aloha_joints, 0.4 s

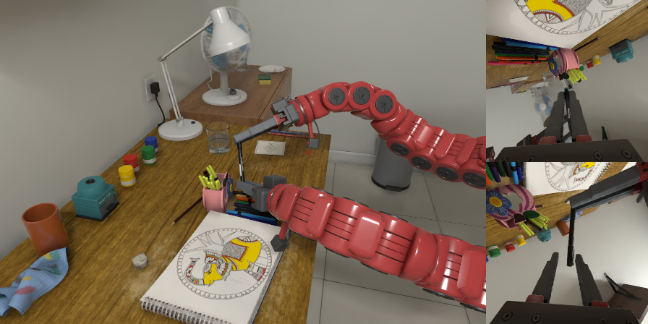R joints -8 15 23 21 74 -21 12, 799 -123 222, 81 51 -31, -27 77 58, 32. L joints 23 11 -26 20 10 -23 -66, 769 -59 142, 68 -66 -31, 73 66 21, 9. Torso joints 552. Camera 595 562 578, 24 -83 -50, -96 -27 -2
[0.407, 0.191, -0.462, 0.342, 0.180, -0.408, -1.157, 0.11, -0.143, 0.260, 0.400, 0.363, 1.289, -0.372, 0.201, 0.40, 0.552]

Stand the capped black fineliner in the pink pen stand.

[0.406, 0.190, -0.462, 0.342, 0.180, -0.409, -1.158, 0.00, -0.156, 0.359, 0.372, 0.286, 1.244, -0.512, 0.043, 0.03, 0.552]
